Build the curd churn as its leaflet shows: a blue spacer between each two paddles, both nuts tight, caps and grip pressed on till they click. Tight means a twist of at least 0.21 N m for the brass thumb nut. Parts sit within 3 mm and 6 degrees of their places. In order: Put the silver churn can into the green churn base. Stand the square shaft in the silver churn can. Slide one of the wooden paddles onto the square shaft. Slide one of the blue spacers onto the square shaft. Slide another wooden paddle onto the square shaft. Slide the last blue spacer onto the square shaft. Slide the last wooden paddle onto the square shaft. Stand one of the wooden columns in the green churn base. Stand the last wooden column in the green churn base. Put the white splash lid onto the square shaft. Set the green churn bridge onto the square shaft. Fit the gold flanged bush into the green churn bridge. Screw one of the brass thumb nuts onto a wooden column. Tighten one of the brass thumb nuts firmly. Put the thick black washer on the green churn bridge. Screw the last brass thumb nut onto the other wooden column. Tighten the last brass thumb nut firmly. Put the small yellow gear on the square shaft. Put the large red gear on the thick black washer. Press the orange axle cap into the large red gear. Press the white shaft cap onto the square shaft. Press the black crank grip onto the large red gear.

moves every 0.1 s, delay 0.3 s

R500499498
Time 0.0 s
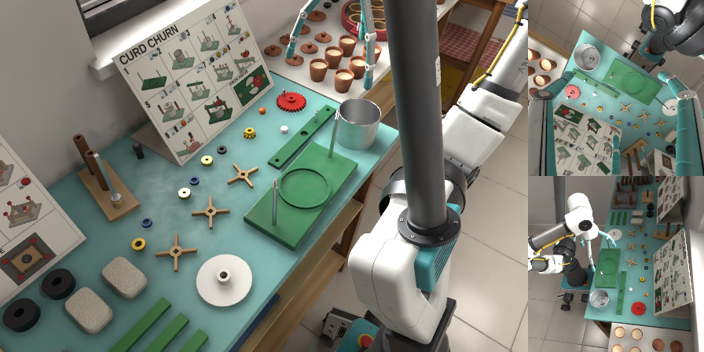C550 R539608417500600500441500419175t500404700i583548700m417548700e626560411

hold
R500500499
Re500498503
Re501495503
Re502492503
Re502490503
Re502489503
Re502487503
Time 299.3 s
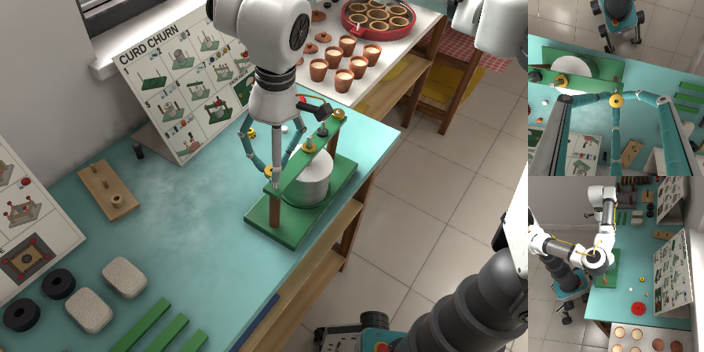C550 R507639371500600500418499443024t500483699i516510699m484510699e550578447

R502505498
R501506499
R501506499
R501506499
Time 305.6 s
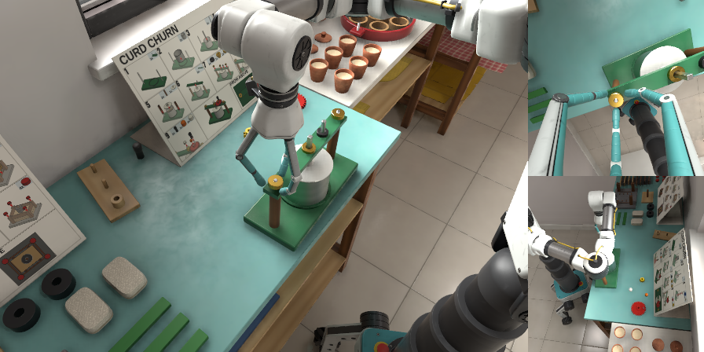C550 R508646370500600500598500522037t500475699i522513699m478513699e551587446

R501498498500428500500
R501498499500428500500
R501499499500428500500
R501499499500428500500
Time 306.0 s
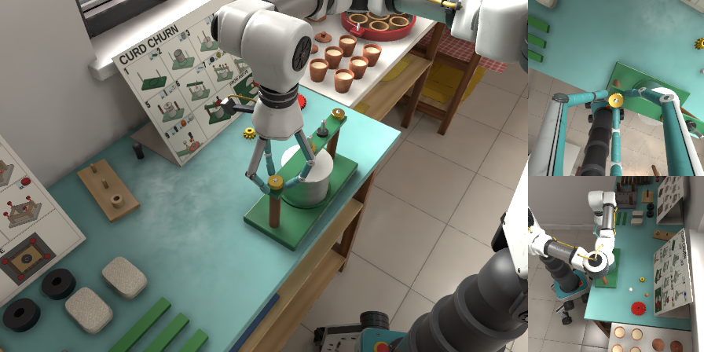C550 R508646370500600500553500585037t500475699i522513699m478513699e550585447

R501499499500427499500
R501499499500427499500
R500499499500427500500e503494503
R500499498500428500500
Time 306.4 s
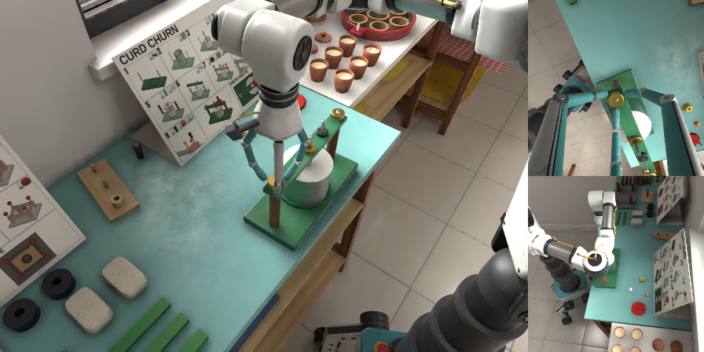C550 R508646370500600500487500599037t500475699i522513699m478513699e550584447

R501499498500428500500
R501499498500428500500
R501499499500428500500
R501499499500429500500
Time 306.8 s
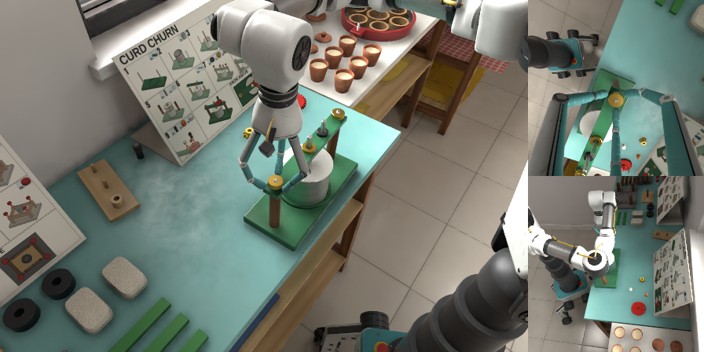C550 R508646370500600500415500552037t500475699i522513699m478513699e550582447

R501499499500438499500
R501499499500450499500
R500499499500467500500
R501499499
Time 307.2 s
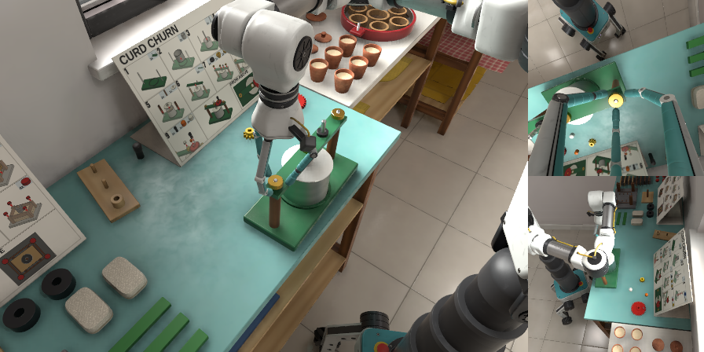C550 R508646370500600500401500486037t500475699i522513699m478513699e550582447

hold
hold
hold
hold
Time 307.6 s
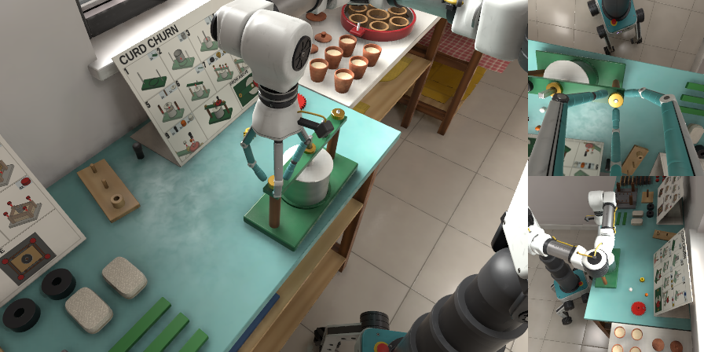C550 R508646370500600500417500444037t500475699i522513699m478513699e550581447

R501499498500501500500t500501500i498499500m502499500
R501499498500503500500t500504500i496498500m504498500
R501499498500506500500i496498500
R501499499501511500500t500504500i496498500m503498500
R501499499501523500500t500504500i496498500m503498500
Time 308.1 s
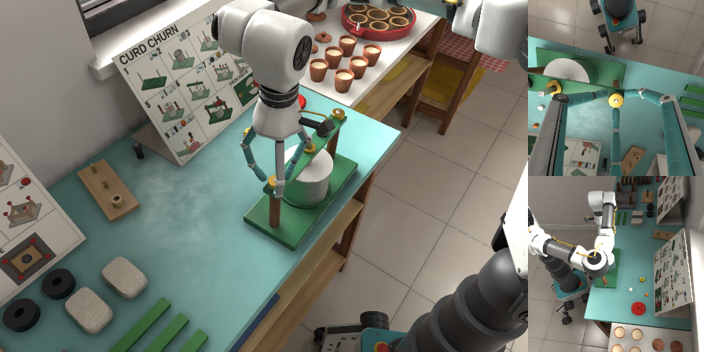C550 R508646370500600500417500444035t500476699i521512699m479512699e550581447

R501499499500536500500i496497500m504498500e502498501
R501499499500551500500t500501500i497498499m503498499
R500499499500563500500t500506498i490495497m509494497
R501499499500570500500t500512496i483493494m515489494
